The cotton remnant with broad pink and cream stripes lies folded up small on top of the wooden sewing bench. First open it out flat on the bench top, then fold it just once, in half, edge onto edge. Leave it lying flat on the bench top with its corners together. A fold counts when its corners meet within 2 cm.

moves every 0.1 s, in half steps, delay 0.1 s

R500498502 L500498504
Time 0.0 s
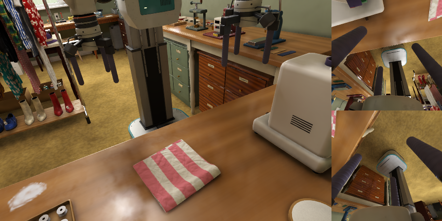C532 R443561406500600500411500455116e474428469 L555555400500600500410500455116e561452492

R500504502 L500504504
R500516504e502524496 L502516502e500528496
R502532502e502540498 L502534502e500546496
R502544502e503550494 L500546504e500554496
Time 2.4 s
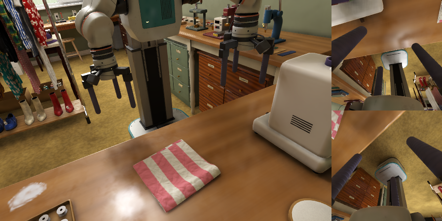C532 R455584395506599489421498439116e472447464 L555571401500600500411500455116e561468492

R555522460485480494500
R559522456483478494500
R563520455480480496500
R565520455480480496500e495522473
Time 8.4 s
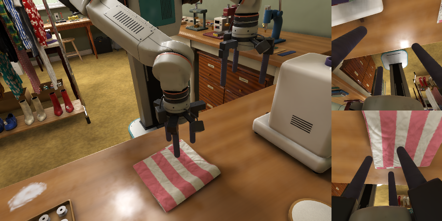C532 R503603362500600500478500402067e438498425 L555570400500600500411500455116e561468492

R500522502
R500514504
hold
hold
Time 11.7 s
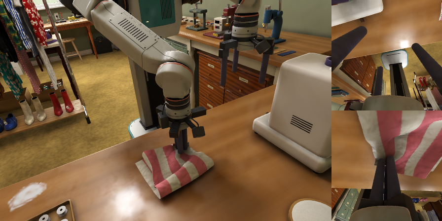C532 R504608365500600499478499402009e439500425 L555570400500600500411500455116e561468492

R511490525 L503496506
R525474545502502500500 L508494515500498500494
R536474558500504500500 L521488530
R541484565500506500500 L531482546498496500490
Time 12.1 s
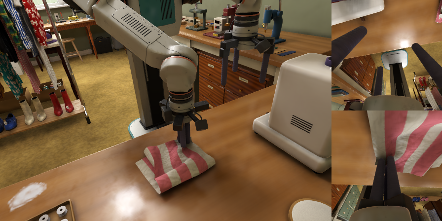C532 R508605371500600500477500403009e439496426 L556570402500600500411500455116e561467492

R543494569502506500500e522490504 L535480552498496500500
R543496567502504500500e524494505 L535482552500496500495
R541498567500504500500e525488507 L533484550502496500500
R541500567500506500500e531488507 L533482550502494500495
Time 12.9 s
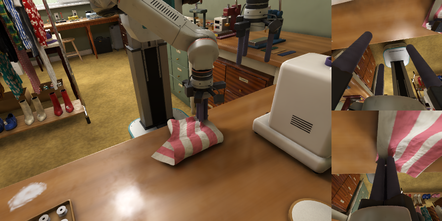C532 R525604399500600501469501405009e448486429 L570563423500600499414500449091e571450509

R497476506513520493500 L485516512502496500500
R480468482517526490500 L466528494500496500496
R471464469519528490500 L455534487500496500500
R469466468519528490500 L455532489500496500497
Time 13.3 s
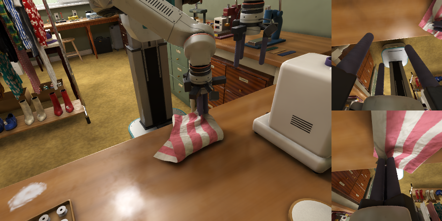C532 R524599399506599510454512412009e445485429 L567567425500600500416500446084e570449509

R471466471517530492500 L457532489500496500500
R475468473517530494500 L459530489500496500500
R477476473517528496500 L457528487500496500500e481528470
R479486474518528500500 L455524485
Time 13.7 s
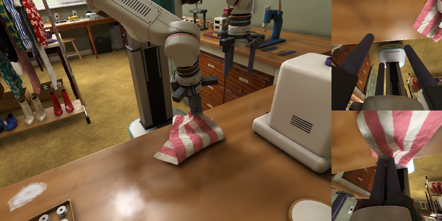C532 R518592392516597521437526427008e435486428 L557575422500600500418500443081e564453503

R479488474518528502500 L454522483498496500500
R479488474518528502500 L452522483498496500497
R477486473518528500500e495530493 L451522485500496500500
R477486475518530500500e495530493 L451522485
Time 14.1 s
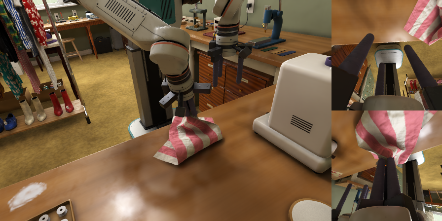C532 R514589385521593531423535447008e433489427 L546580417501600500420500441081e558457498

R479488474518530502500e503530494 L454522483498496502500
R481488474518528502500 L454522483498496502500
R482486476516526502500 L457522485
R482488480514524502500 L461518488500498500500
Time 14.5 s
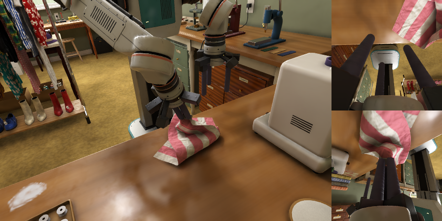C532 R509587379528588538413540471008e431495426 L536586413500600500421500439078e551462493

R489492489508514501500 L477510493
hold
hold
hold
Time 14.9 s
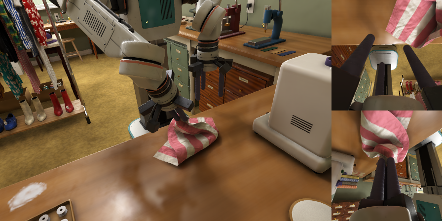C532 R507586376531586540411541480008e431497425 L531588411500600500422500438078e547465490

hold
hold
L500496504
hold
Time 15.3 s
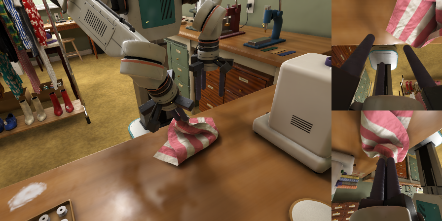C532 R507586376531586540411541480008e431497425 L532588411500600500422500438078e547465490

L502496504
hold
hold
hold
L490516481500498500500e510542479
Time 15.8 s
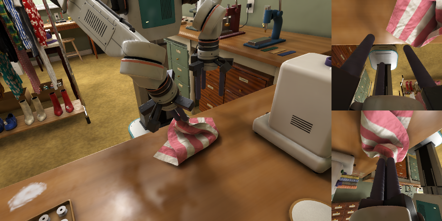C532 R507586376531586540411541480008e431497425 L532587412500600500422500438078e547465490

L478536457500494500500e516580464
L474550445500492500500e507600458
L474550443498494500500e496604461
L478542457498494500500e491590471
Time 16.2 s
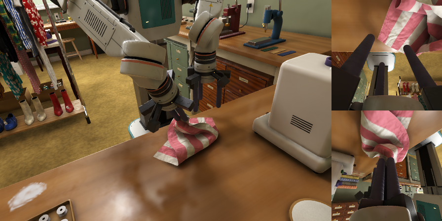C532 R507586376531586540411541480008e431497425 L527596402500600501424500435078e549478485

L485536472e494576481
L492532485e497560488
L497530494e499548492
L500526500e499536494
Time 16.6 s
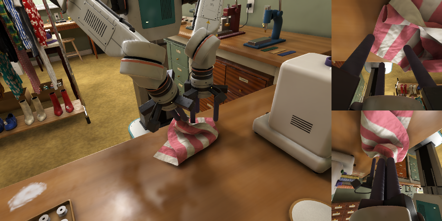C532 R507586376531586540411541480008e431496425 L524604396500600501426500433078e548493480

L500524502
L500514502
hold
hold
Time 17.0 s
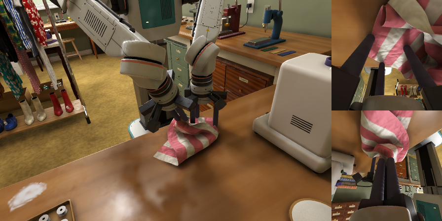C532 R507586376531586540411541480008e431497425 L524609395500600500426500433078e548498480

L502498504
hold
hold
L502498504
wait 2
L502498504
L502500504
L502502504
L502504504
L502504504500498500490
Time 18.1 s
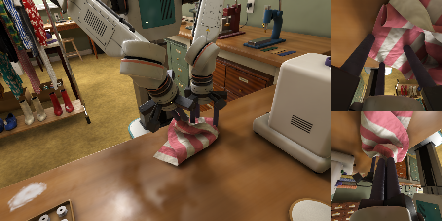C532 R507586376531586540411541480008e431497425 L524609395500600500426500433078e548497480

R500498502500502500500 L500504504
L498506502502500500490
hold
L498504504500500500490
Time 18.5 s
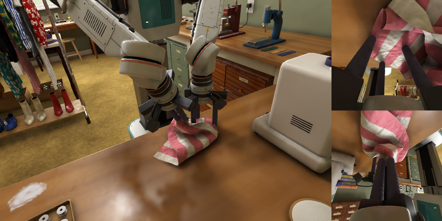C532 R507586376531586540411541481008e431497425 L524609395500600500426500433068e547498479

L496504504500500500490
L496506504502500500490
L496506502502500502490
L496506504502500502490
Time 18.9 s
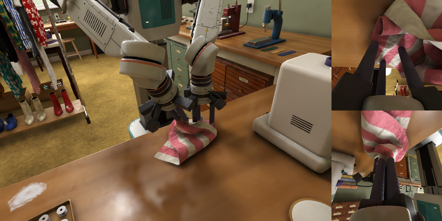C532 R507586376531586540411541481008e431497425 L524609395500600499426500433048e547498479

L496506504500500500490
L496506504500502500490
L494506503502502500490
L496506504502500500490
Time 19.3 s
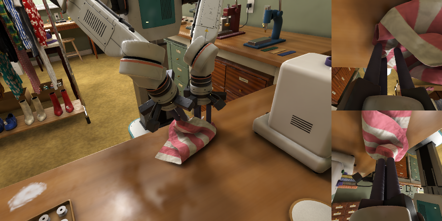C532 R507586376531586540411541481008e431497425 L523609394500600499426499433028e547498479

L496506504502500500490
L496506504502500502490
L496506504502500502490
L496506504502500500495
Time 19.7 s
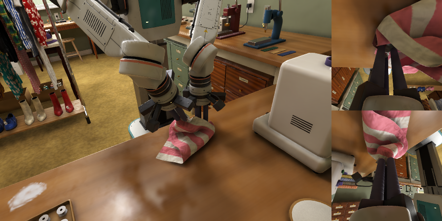C532 R507586376531586540411541481008e431497425 L523609393500600499426500433011e546500479

L496506504500500500495
L497506506500500500495
L497506506502502502495
hold
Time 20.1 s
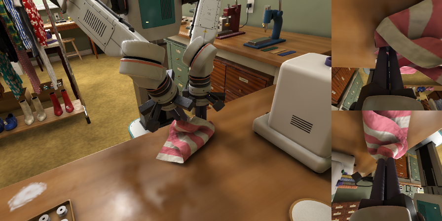C532 R507586376531586540411541481008e431497425 L522609393501600499426500432009e545500479

L499506506500500500500
hold
hold
hold
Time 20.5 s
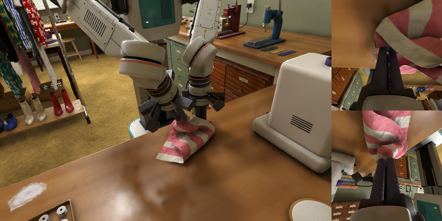C532 R507586376531586540411541481008e431497425 L522609393500600499426500433009e545500479

R500490504 L499488506e508510499
R498482504 L499470506e514498502
R490476501493510507500 L502456502502496502500e508494501
R482476498488522517500 L500452500500494502500e502490500
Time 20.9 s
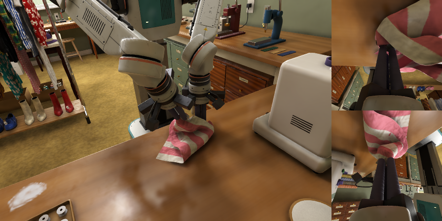C532 R506584376531586540411541481008e430495425 L522606393500600500426500433009e547498479

R474474495486528521500 L502456500500492500500e500492502
R470474495483532524500 L502460500500492500500
R469474493483532524500 L502462498502492500500
R471474493483532524500 L504462498500492500500
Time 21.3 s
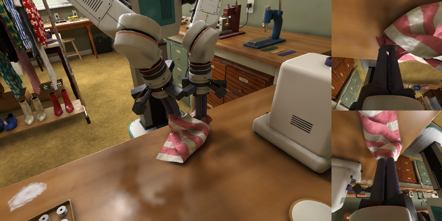C532 R501580375524594525404526496008e426482429 L522597393500600500430500429008e548493480

R469474493483532526500 L504462498500490500500
R468472495483532526500 L504462500500490500500
R468472495483530524500 L502462500500492500500
R470474495485528523500 L502464498500492500500
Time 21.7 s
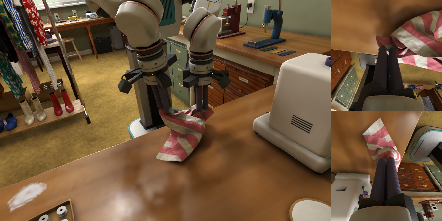C532 R494574372510599508402509519008e428468434 L523589392500600501435500424008e548490481

R480484498490518515500 L502478500
Re508500499
hold
hold
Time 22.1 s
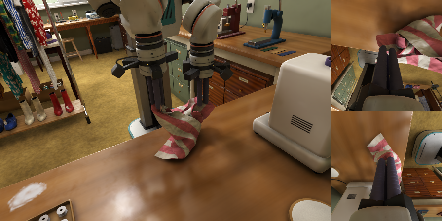C532 R490571371500600500405500532008e432461438 L523584391500600501438500422008e547487481

L500498504
hold
R504496504
R503496506
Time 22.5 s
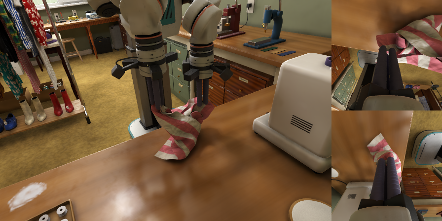C532 R490571371500600500405500531008e432462438 L523585391500600501438500422008e547487481

hold
hold
R502498502
hold
R500486500500510500500 L504482504498496500500
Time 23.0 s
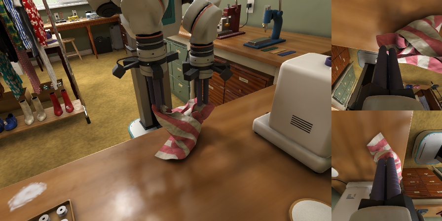C532 R491571372500600500405500531008e432461438 L523585391500600501438500422008e547487481

R494466497500526500500 L510456501496490502500
R490452495500536500500 L514434500494486501500e513472509
R490448495500540500500 L514430502494484501500
R491448493500542502500 L516432500494482499500
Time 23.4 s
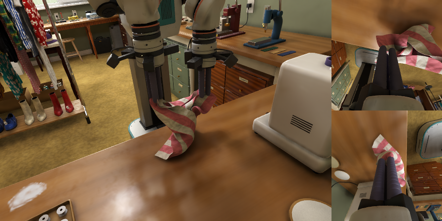C532 R489564370501600500413501550008e433458440 L525575391499600497444497417008e549481483

R491448493500542502500 L514432498494482499500
R491450493500542502500 L514432498494484501500
R491450493500540500500e509490507 L516430498494484501500
R491450493500540500500e508492505 L516430498494484501500
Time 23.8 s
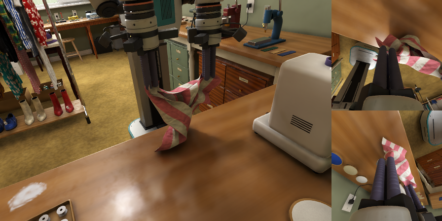C532 R487553368500600500434500575008e435453444 L528560389500600492455493411008e550472487

R491450493500542500500e511492507 L514432498492484499500
R495448487498542500500 L517434492490484499500
R502448478494540495500 L520438482488486499500
R512448463491536491500 L524446468484488500500e504500500
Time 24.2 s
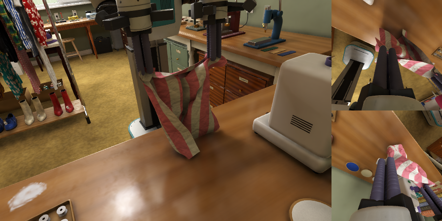C532 R485542365501600499461501592008e437450447 L532545387501599486467487407008e550464492

R522450450485534486500 L527452453480492498500e505512494
R524452442484534484500 L530456443476494497500
R527450439482534484500 L529456441474494497500
R529450439480532484500 L531456441474494497500
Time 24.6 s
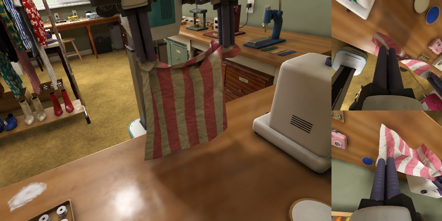C532 R491531351511598486491515598008e440449448 L538534374504595469473471408008e550463492

R529454437480530484500 L533460439474494497500
R536470429478522481500 L540476432468494495500
R549494419474508479500 L547496423460498494500
R556508410472500479500e515560457 L551510415457500491500
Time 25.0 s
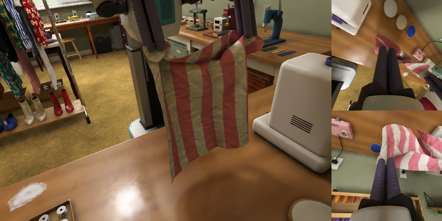C532 R497524337519594470509528595008e444452447 L545529361508587452475455414008e549466490

R558512408472498477500 L554512413457500491500
R556512412470500477500 L551512415459500491500
R551508417470500479500 L549508423459500491500
R546504431474498483500 L543504436463500492500
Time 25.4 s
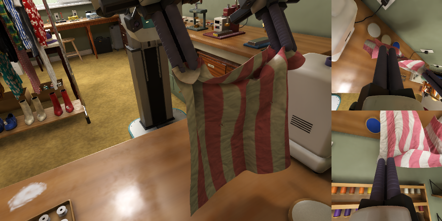C532 R510527317533582453515544588008e447464438 L557532341513569428472433431008e550474486

R536504446479498486500 L534504449470502495500
R524502464487500491500 L522502468480500496500
R511500487 L511502491
L502498504496500500500
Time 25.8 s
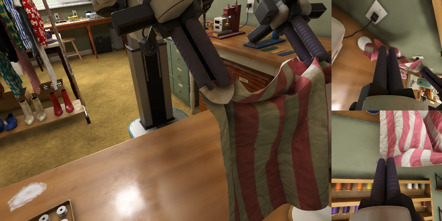C532 R516528305540573444519553583008e452477433 L563533330515554417469423444008e550485482

R499494510498500500500
hold
hold
R500500504
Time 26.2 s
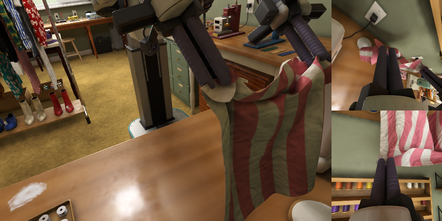C532 R516528306540572444519554582008e452477433 L563533331515553417469423445008e550485482

L499498506
L499498508
hold
L499498508
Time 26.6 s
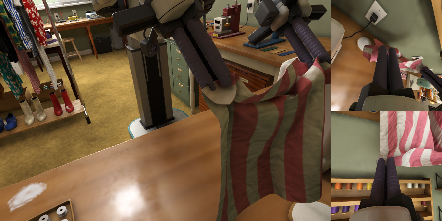C532 R516528305540572444519554582008e452478433 L563533331515553417469423445008e550485482

hold
hold
hold
hold
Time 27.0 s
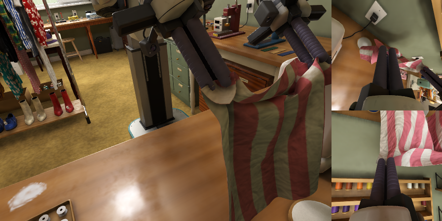C532 R516528305540572444519554582008e452478433 L563533331515553417469423445008e550485482

hold
hold
hold
hold
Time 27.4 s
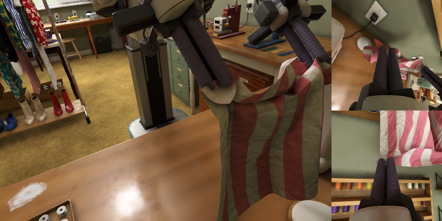C532 R516528305540572444519554582008e452478433 L563533331515553417469423445008e550485482

hold
R499502508 L499502506
R499522508498498498500 L499524508500502498500
R499544508 L497548508502502496500
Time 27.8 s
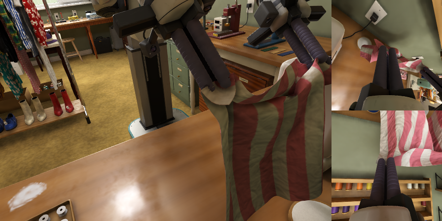C532 R516529306541572444519554582008e452478433 L563534331515553417469423445008e550485482

R499556510498500498500 L497560508502502496500
R495554511498500498500 L495560510502502496500
R486536521494494497500 L487540523510502501500e506522497
R476518532490488499500 L476522538520500504500e512508499
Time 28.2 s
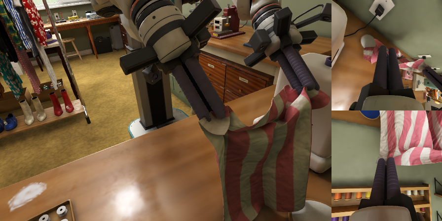C532 R516541307543570443519555582008e449477432 L562548332515556418466425443008e549490481

R469510541486486498500 L471508545524500505500e508500501
R463512544484484500500 L464512552529500507500
R461518548484480500500 L460520558533500508500
R462528552482478498500 L461532560530500505500
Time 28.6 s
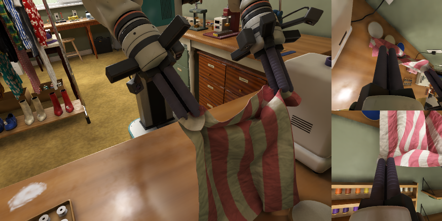C532 R507545316551563441509565576008e429468434 L554552342512573433469438428008e550485482

R464536556480476498500 L463538560526500505500
R467536559480478498500 L465542561522500504500
R470538557480478498500 L469540559518500504500
R474538555480478498500 L476542556518500504500
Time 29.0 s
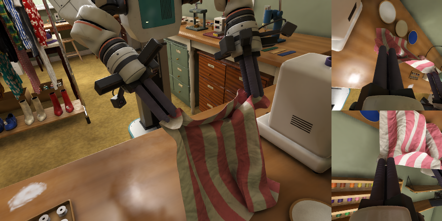C532 R500553327560554441499574567008e411472435 L547560353510582444471449419008e549481484

R474538552478478498500 L478542552520500504500
R479536544480480498500 L483540544520500504500
R484528534484486496500 L488534535516500502500
R489524531488488497500 L493528529514500502500
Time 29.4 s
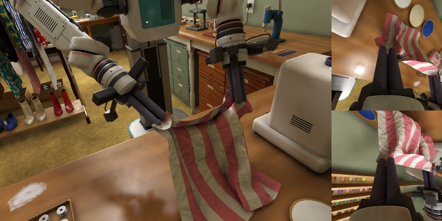C532 R495561336569545443491584554008e390489436 L543569363508589456472459413008e549479484

R491524531488488499500 L493526527512500503500e511530491
R491522529488490499500 L493522525510500503500e509526493
R493516523490492497500 L496520522510500501500
R494512521492492497500 L494516519508502501500
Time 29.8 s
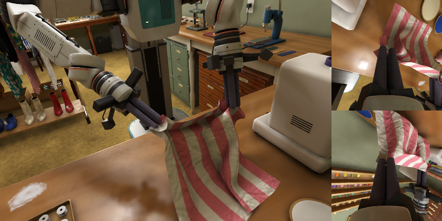C532 R493567342574539445488588546008e379503439 L541575368506593464473467410008e550482483

R494512519492492499500 L494514517508500501500
R494512519492492499500 L498512518508500501500
R496512520492492499500 L496514518508500503500
R494512519492494499500e489544513 L496516518508500503500
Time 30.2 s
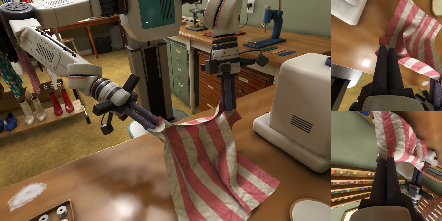C532 R491571345577535447486591540008e374515443 L540579371505595470472472408008e550484483

R496512520492494497500e491542513 L496516518506500501500
R496510518492494497500e493546513 L496514520506500501500
R496512518492494497500e492546515 L496514520506500501500
R496512518492496497500 L496516520506500501500
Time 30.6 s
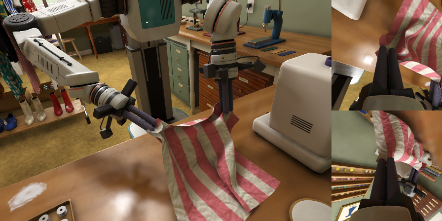C532 R489574349580531449486593534008e371523447 L538583374504597475473477407008e550486482

R496512518494496497500 L496516520506500501500
R496512516494494497500 L494516519506500503500
R496512516492494497500 L494516519508500503500
R496514518492494495500 L496516520508500501500
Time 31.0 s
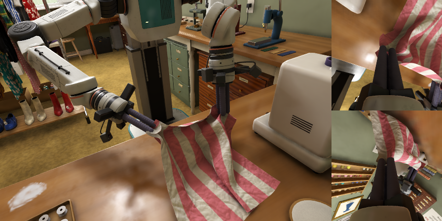C532 R488578352582527450486595529008e369531450 L537587378503598479473481406008e550487482

R494516521492494495500e498538516 L494518521508500501500
R491520523490494495500e498536518 L493524525510500501500
R491522523489492495500e500538518 L491526527510500501500
R491524523488492497500 L493526527510500501500
